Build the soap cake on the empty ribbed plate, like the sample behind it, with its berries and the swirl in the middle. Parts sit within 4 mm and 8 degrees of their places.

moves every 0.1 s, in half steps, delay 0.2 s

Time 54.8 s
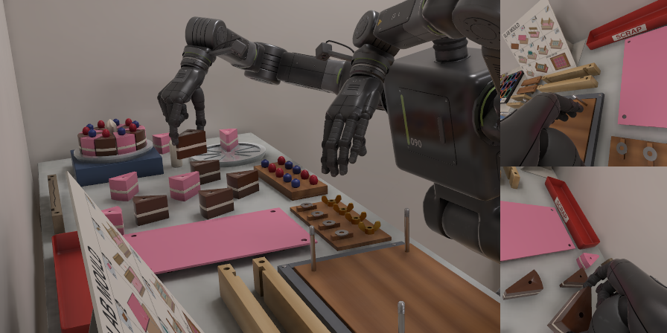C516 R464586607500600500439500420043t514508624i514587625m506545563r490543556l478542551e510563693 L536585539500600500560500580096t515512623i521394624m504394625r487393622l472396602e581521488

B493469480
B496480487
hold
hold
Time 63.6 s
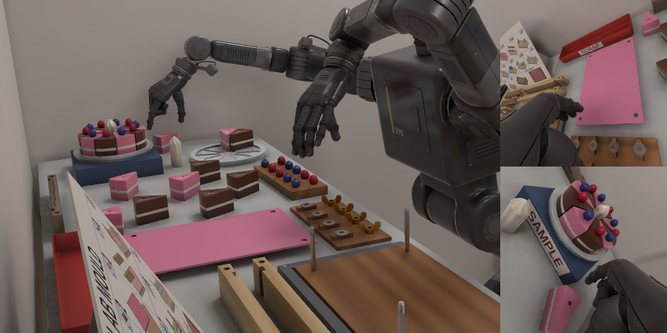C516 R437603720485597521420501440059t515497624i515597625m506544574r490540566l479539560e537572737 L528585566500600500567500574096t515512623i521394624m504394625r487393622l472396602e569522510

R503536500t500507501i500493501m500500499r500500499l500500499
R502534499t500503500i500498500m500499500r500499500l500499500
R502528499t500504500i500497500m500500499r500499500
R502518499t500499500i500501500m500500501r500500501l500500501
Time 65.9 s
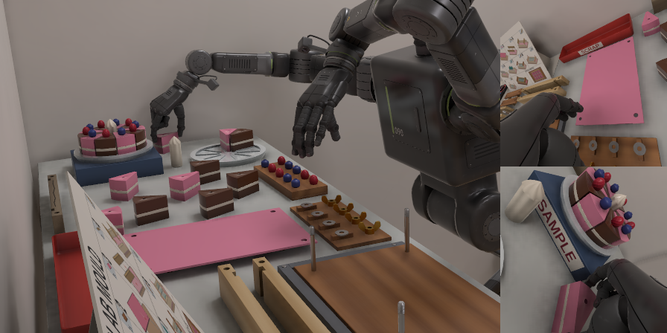C516 R437613720485597521420501440043t515507625i515585626m506544570r490540562l479539556e538573738 L528585566500600500567500574096t515512623i521394624m504394625r487393622l472396602e569522510

hold
R502494499m500500497r500501497l500501498
R502486499
R503472498m500500497l500501498
R508444491498498501500
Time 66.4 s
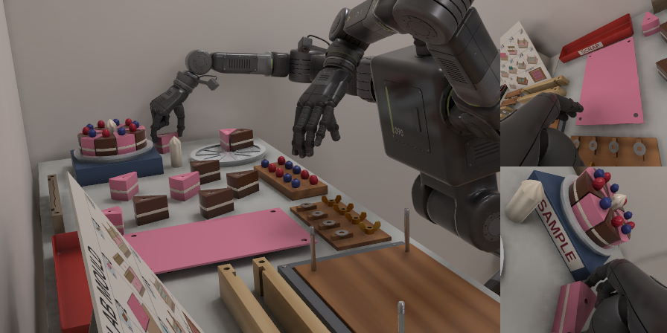C516 R437612720485597521420501440043t515507625i515585626m506544566r490540558l479540553e538573738 L528585566500600500567500574096t515512623i521394624m504394625r487393622l472396602e569522510

R519420481500496503500m500501498r500501499l500501499
R541416457498492504500
R564430432496486505500
R583458411495482504500t501511499r499501499l500501499
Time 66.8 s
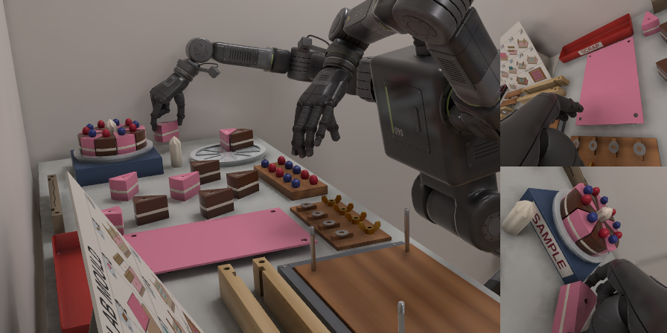C516 R439602718484597520421499439043t515507625i515585626m506544563r490541557l478541552e538572738 L528585566500600500567500574096t515512623i521394624m504394625r487393622l472396602e569522510

R591480400494480505500
R596494394494478505500
R596498394494478505500
R591498400494480505500
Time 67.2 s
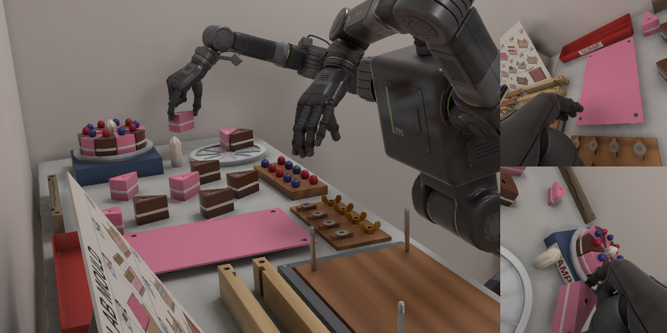C516 R454595701478596515428495430043t515507624i515586626m506545563r490542556l478542551e545572742 L528585565500600500567500574096t515512623i521394624m504394625r487393622l472396602e569522510

R580498413492482503500
R556498438496486501500
R534500462497492500500
hold
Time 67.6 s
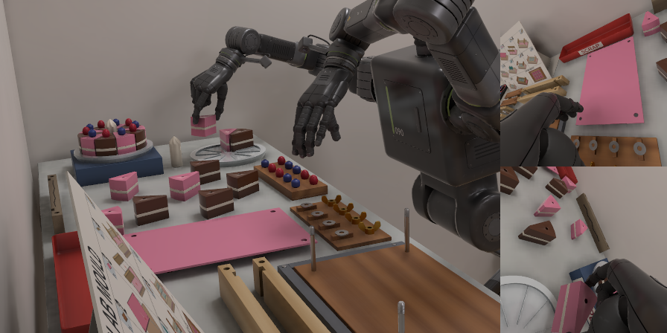C516 R470595684473596509438490422043t515507624i515586626m506545563r490542556l478542551e554573744 L528585565500600500567500574096t515512623i521394624m504394625r487393622l472396602e569522510

R505498494
hold
hold
hold
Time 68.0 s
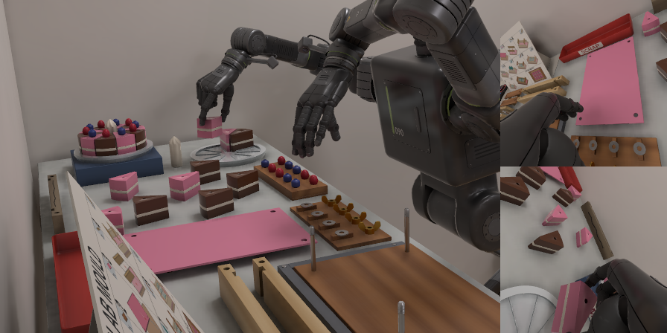C516 R472595681473596508440489421043t515507624i515586626m506545563r490542556l478542551e555573745 L528585566500600500567500574096t515512623i521394624m504394625r487393622l472396602e569522511

R502502499498498501500
R502510499498496501500
R502524499e508506504
R502534499e510508503
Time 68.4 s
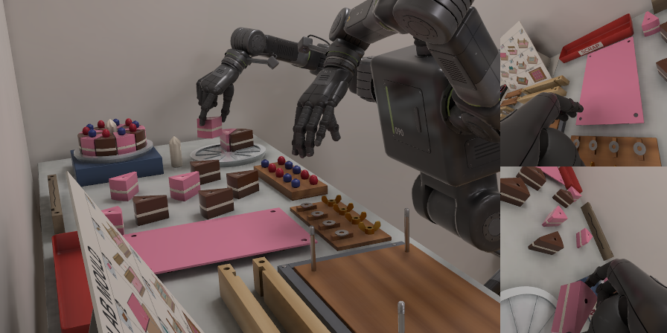C516 R472595680473596507440489421043t515507624i515586626m506545563r490542556l478542551e555573745 L528585566500600500567500574096t515512623i521394624m504394625r487393622l472396602e569522510

R502542499
R502542499
R503538498
R503528498
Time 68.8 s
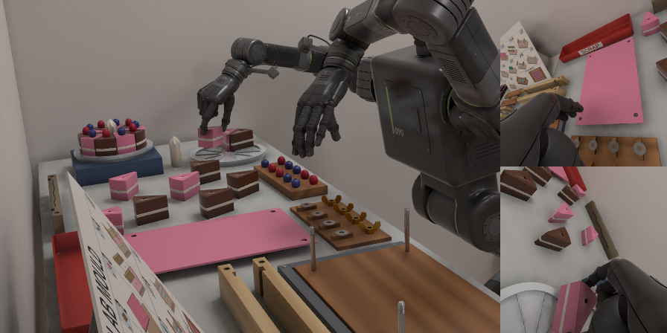C516 R472603681473596506441489420043t515507624i515586626m506545563r490542556l478542551e557574745 L528585566500600500567500574096t515512623i521394624m504394625r487393622l472396602e569522510

R502520499
R503512500
R505506504502500499500
R506502505503500498500
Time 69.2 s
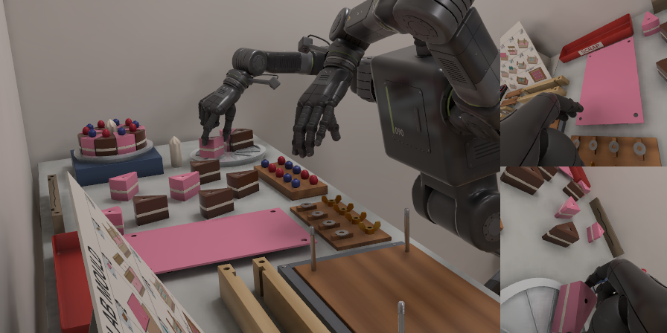C516 R473608680473596506441489420043t515507624i515586626m506545563r490542556l478542551e558574745 L528585566500600500567500574096t515512623i521394624m504394625r487393622l472396602e569522510

R504500502506500495500
R500500497510500493500
R498502494513500490500
R497502492511500492500
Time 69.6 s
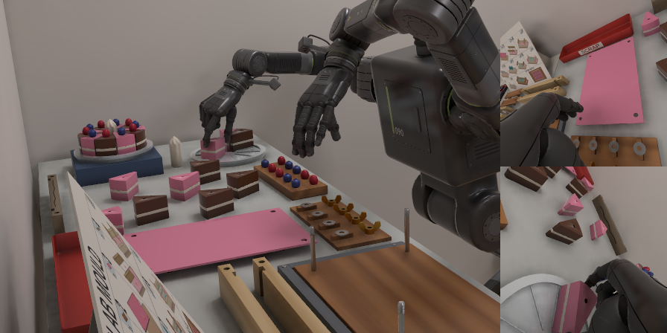C516 R473609682475596509441492420043t515507624i515586626m506545563r490542556l478542551e558574745 L528585566500600500567500574096t515512623i521394624m504394625r487393622l472396602e569522510

R498500494
R499498496503500498500
hold
hold
